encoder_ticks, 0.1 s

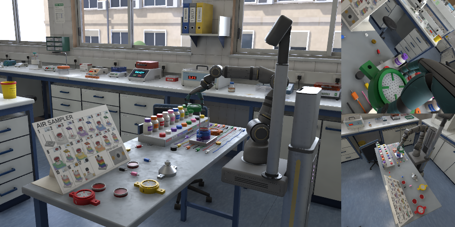R joints -32 -26 -19 114 -8 54 3, 392 61 237, -1 2 -100, 98 22 0, 73, tips 13 -2 105, 17 84 105, 3 83 105. Torso joints 438. Base. Camera -364 1581 606, 50 -83 -24, -86 -51 1
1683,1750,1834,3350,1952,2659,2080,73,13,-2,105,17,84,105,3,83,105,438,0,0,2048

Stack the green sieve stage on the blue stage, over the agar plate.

1725,1754,1740,3319,1951,2674,2016,58,14,18,105,17,69,107,4,76,106,438,0,0,2048
